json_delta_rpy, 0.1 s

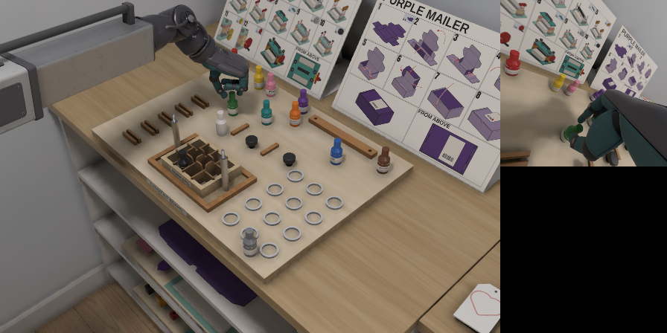R 796 332 83, 0 -1 -100, 97 -23 0, 3, tips 21 29 122, 21 65 123, 5 29 74, -9 31 82, -18 33 72. Base. Camera 372 -724 868, 30 68 -67, 91 -42 -3

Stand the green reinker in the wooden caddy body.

{"arm": {"grip": 0.00}}
